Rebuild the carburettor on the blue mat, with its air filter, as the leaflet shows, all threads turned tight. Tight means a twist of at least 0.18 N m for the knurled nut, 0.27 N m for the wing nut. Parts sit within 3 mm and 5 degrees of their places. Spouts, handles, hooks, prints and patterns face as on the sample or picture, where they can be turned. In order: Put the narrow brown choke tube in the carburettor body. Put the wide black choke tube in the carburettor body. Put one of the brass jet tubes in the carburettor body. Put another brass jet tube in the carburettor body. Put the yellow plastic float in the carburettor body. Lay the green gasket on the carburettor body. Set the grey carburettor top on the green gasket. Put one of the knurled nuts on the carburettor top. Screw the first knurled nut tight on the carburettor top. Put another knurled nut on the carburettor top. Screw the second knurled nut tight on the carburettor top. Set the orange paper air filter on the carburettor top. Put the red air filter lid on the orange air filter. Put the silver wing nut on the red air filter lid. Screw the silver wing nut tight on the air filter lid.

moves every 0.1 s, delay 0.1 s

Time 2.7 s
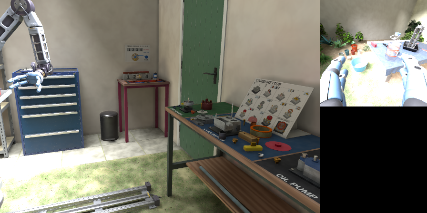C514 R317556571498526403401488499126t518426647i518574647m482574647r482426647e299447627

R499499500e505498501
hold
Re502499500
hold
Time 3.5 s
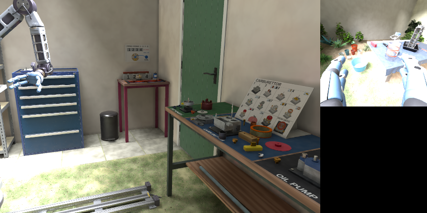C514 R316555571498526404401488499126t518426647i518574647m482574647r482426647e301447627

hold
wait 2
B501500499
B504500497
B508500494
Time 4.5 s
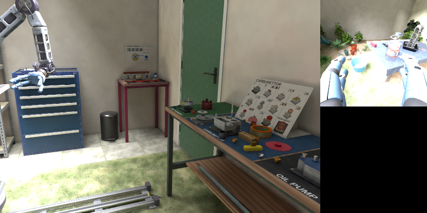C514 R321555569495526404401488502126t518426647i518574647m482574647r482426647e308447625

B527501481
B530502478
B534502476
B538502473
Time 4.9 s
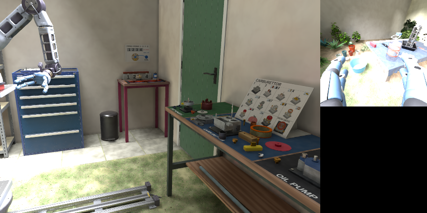C514 R331555565489526404401488508126t518426647i518574647m482574647r482426647e322447622

B541504471
B545506469
B548506467
B552508465
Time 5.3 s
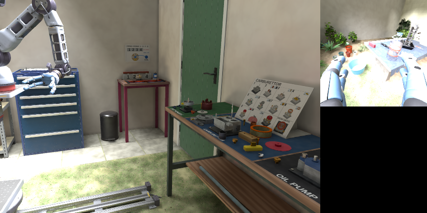C514 R345555559481526405402488516126t518426647i518574647m482574647r482426647e341446616

B554510463
B557512462
B560514460
B563517459
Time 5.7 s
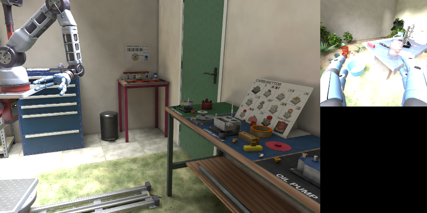C514 R361555553471526408404488527126t518426647i518574647m482574647r482426647e365446610

B565520457
B566522456
B567525455
B568528454
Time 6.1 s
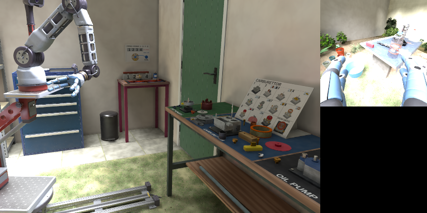C514 R380555546460526412409488538126t518426647i518574647m482574647r482426647e391446603

B569531453
B569534453
B568537453
B568539452
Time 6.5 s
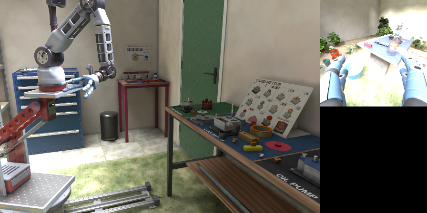C514 R399555542448526419415488551126t518426647i518574647m482574647r482426647e418446597

B567541451
B565544452
B563546452
B561548453
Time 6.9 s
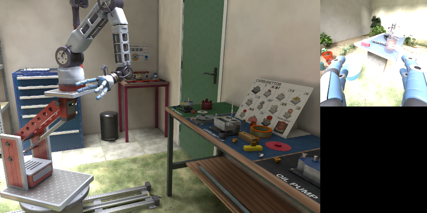C514 R416555538437526427423488562126t518426647i518574647m482574647r482426647e443446591

B558549453
B555550454
B552551454
B549551455
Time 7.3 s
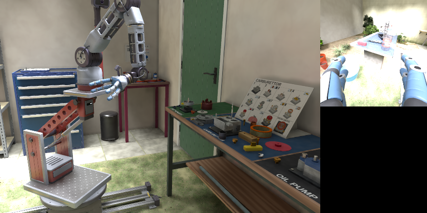C514 R431555537428526436432488572126t518426647i518574647m482574647r482426647e464446586

B546551456
B543551457
B539550459
B536548461
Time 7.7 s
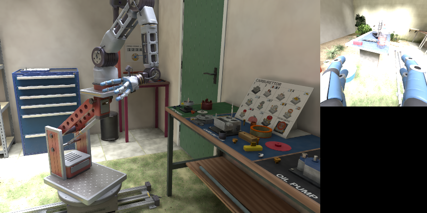C514 R443555537420526446442488580126t518426647i518574647m482574647r482426647e481447582

B533547462
B529545464
B526543466
B524540468
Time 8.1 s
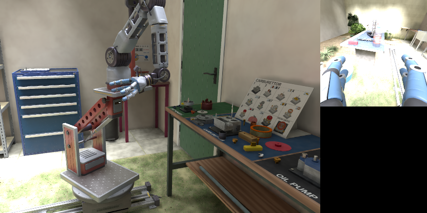C514 R451555539415526455451488586126t518426647i518574647m482574647r482426647e493446580

B521539469
B518536472
B516533474
B514529477
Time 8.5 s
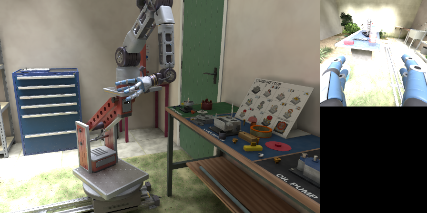C514 R456555541411526463458488590126t518426647i518574647m482574647r482426647e501447578

B512526479
B510523481
B508520484
B506517487
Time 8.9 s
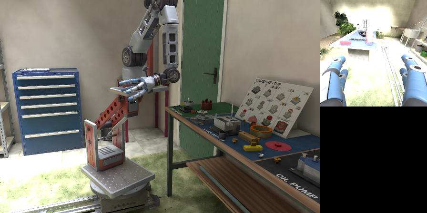C514 R459555542409526468464488592126t518426647i518574647m482574647r482426647e506446577

B505514490
B504510492
B503507494
hold
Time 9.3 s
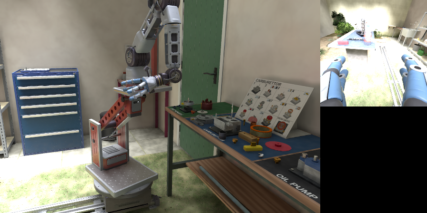C514 R460555544408526471467488593126t518426647i518574647m482574647r482426647e508446577

hold
hold
R514499503490505490500t500502500i500498500m500498500r500502500
R527498507481510480500t500506500i500494500m500494500r500506500
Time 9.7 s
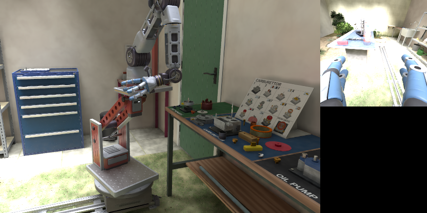C514 R460556544408527471467489594126t518426647i518574647m482574647r482426647e508445578

R536497510476514474500t500509500i500491500m500491500r500509500
R538498510476516472500t500510500i500490500m500490500r500510500
R538498510476519472500t500509500i500490500m500490500r500510500
R536499509478521472500t500507500i500496500m500496500r500504500
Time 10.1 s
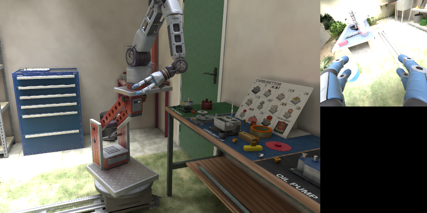C514 R476555548418552476491531595109t518438647i518562647m482562647r482438647e505434592

R535500509480522472500t500505500i500496500m500496500r500504500
R533500509481523473500t500499500i500499500m500499500r500501500
R533501509482526473500t500504501i500484501m500484501r500516501
R534502509484527473500t500498500i500500499m500500499r500500499
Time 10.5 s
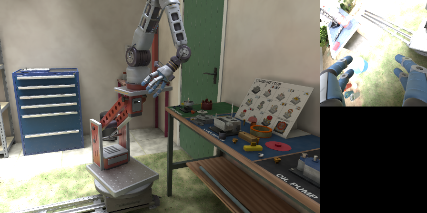C514 R491556552437575481537551578099t518442647i518558647m482558647r482442647e499427601

R536501510486528474500t500501499i500501499m500501499r500499499
R537502510488529475500t500501499
R538503511489530475500
R539503511490531475500
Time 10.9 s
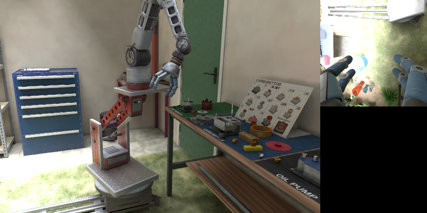C514 R507557557462591485581541543095t518444647i518555647m482555647r482445647e494423608

R539503511492532476500
R539504511494533477500
R540504511496534477500
R541504512497534477500
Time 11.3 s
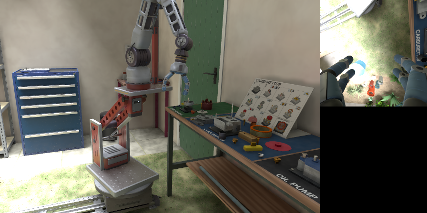C514 R524559562488598486599511496095t518445647i518556646m482556646r482444646e493421612

R542504512499535478500
R542505513500534480500
R535505511501528483500
R528504509501522487500
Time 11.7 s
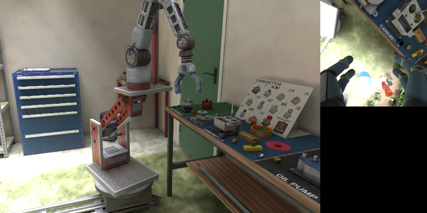C514 R542560567512598485584482449095t518445647i518556646m482556646r482444646e496422613

R524503507501519489500
R524503508501518490500
R522503507502517490500
R522502507502517490500
